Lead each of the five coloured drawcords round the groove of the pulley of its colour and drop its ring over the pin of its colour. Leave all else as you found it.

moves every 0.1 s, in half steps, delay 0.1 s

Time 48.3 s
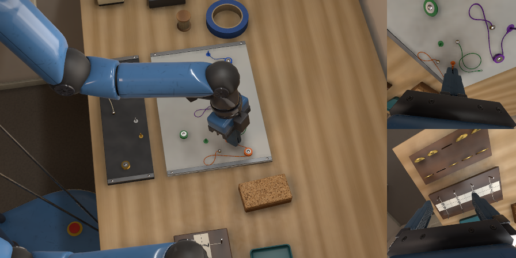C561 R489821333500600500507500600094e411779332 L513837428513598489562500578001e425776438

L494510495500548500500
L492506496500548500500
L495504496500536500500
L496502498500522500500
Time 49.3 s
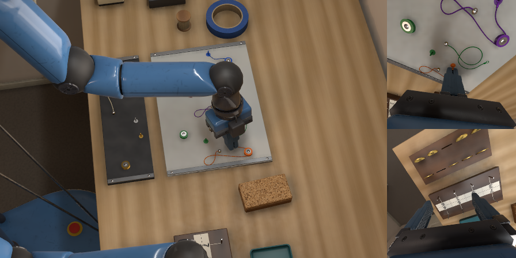C561 R489821333500600500507500600094e411779332 L512839427508598484588500547001e427776439

hold
hold
hold
L500500500500500500511
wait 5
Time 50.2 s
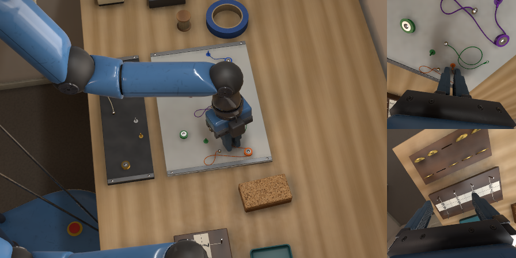C561 R489821333500600500507500600094e411779332 L512840427508598484588500547012e427776439

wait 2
L500482500
L501466502500506500500
L510464515502530499500
L520472532500554500500
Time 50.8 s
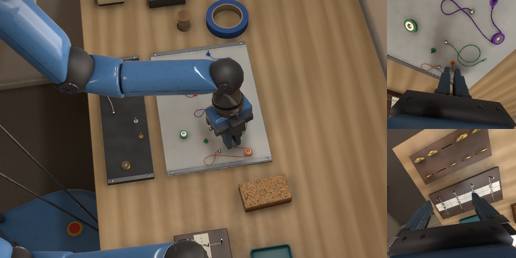C561 R489821333500600500507500600094e411779332 L512836427508598484589500546012e428776439

L535486554500574500500
L544498567500584500500
L535512556500578500500
L520522535500564500500
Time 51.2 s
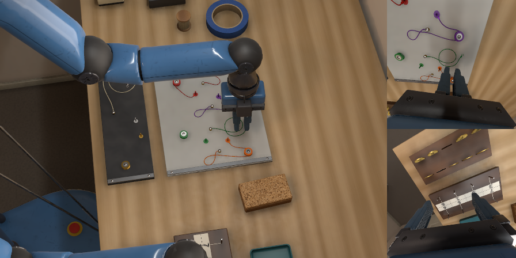C561 R489821333500600500507500600094e410779332 L519833438499598482600500496012e440770443

L507522517502538499500
L501516504
L497510500
L499506498
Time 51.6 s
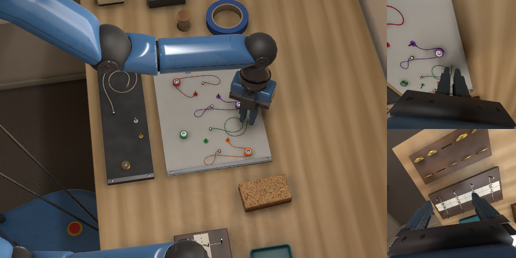C561 R489821333500600500507500600094e411779332 L522837443494598484594500466012e447765445

hold
hold
hold
hold
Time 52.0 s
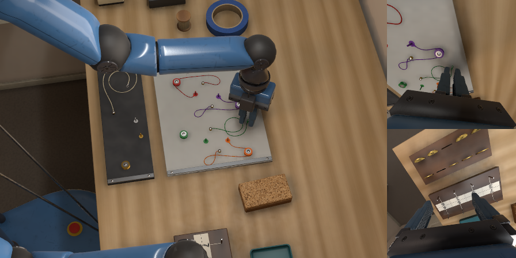C561 R489821333500600500507500600094e411779332 L522838443494599484594500466012e447765445

L500504500
L501508502
L501508502
L500508500
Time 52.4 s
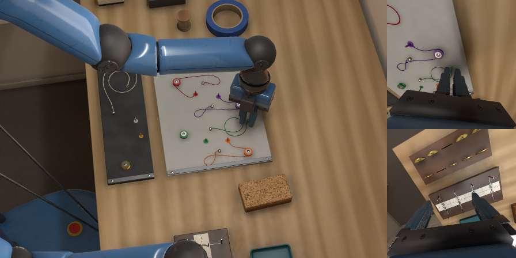C561 R489821333500600500507500600094e411779332 L522839443494599484594500466012e447765445

L500506500
L500504500
L500500497
L499500496
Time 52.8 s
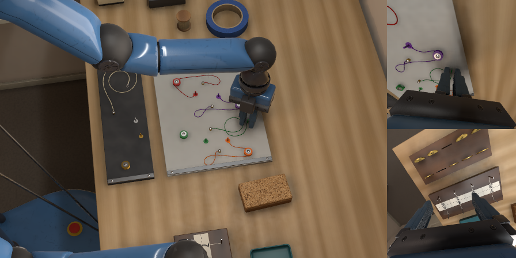C561 R489821333500600500507500600094e411779332 L522840443494599484594500466012e448765445

L498500494
L495500493
L495500493
L497500492
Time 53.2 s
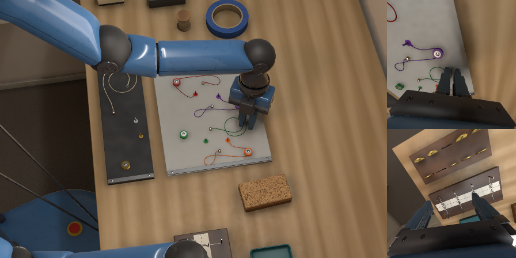C561 R489821333500600500507500600094e411779332 L521840442494599484594500466012e447765444

L498500494
L498502497
L499502498500500500488
hold
hold
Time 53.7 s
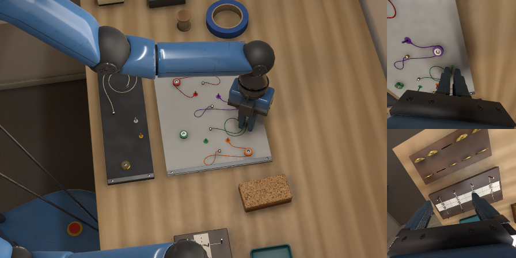C561 R489821333500600500507500600094e411779332 L521840441494599484594500466012e447765444

hold
hold
hold
L500500500
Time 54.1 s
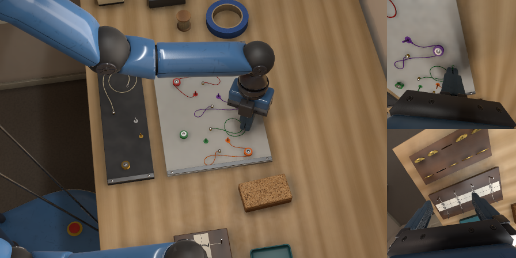C561 R489821333500600500507500600094e411779332 L521840440494599484594500466001e447765444

L498496501
L500490500
L500484500
L500482500
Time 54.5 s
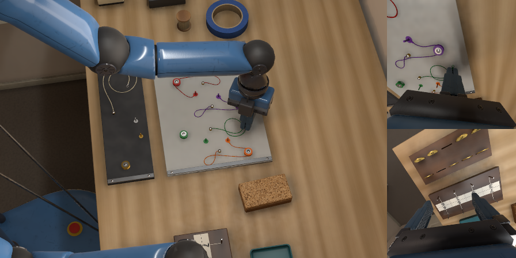C561 R489821333500600500507500600094e411779332 L521839440494599484594500466001e446766444

L500486500
L500490500
hold
L500498500
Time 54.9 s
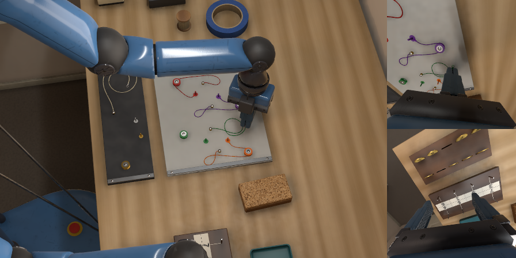C561 R489821333500600500507500600094e411779332 L521837440494599484594500466001e446766444

hold
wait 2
L493484497500520500500
L484466492500540500500
L467454484500554500500
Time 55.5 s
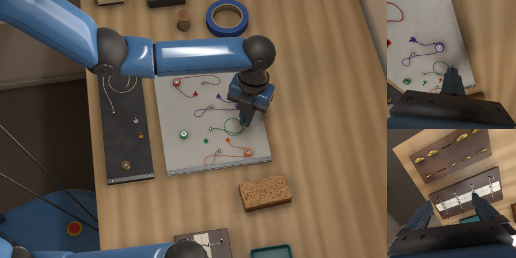C561 R489821333500600500507500600094e411779332 L520834440493599485590500456001e445766444

L450450481501564502500
L437462493500568503500
L425482508498568501500
L415508521500566500500
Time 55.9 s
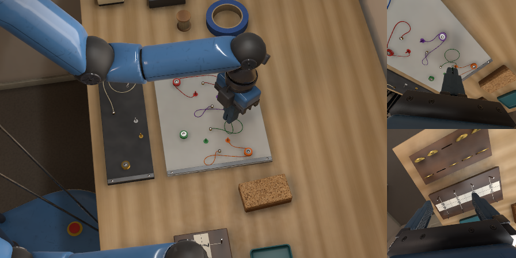C561 R489821333500600500507500600094e411779332 L509825438486599490560500420001e439770441

L408530526501558502500
L406548522500534503500
L412556513
L423548502
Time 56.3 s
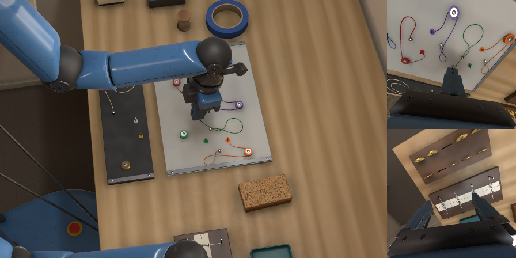C561 R489821333500600500507500600094e411779332 L489833443483598494530500405001e421778441

L437534490500502500500
L452518473500508500500
L466506458500514500500
L484500450500516500500
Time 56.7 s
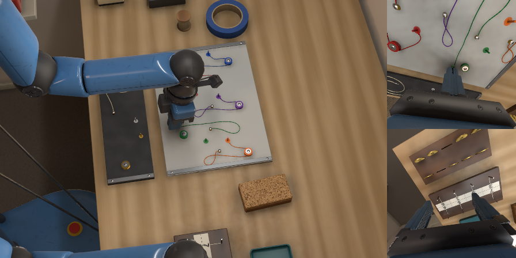C561 R489821333500600500507500600094e411779332 L476839439483598495526500403001e407781440

L504498446500514500500
L523500452500508500500
L538500461
L546492478
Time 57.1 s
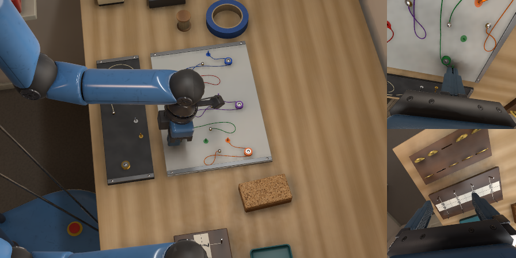C561 R489821333500600500507500600094e411779332 L478839428483599497517500402001e408781439

L548484495
L546482509
L539484517
L526490516
